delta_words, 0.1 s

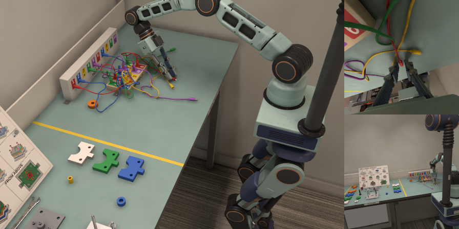R -13 971 1315, 51 79 -36, 58 -1 81, 22. Base. Camera 1928, 0 68 74, 100 0 0

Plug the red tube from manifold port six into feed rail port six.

R down 4 tipaway 0 B500500500
